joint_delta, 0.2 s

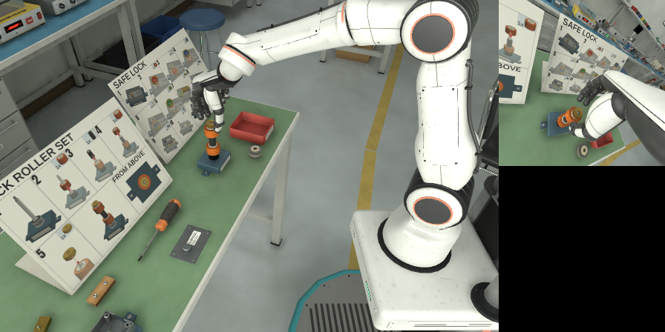R joints 32 12 106 -38 35 35, 573 -361 994, 0 -1 -100, 57 -82 1, 58, tips 24 26 177, 34 105 178, 9 105 178, -14 57 94, -30 56 84. Torso joints 482. Camera 463 539 1654, 0 -73 -69, -100 0 0

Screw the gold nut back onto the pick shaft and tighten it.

R500502499503502497490t498507500i500494500m500494500l500500500
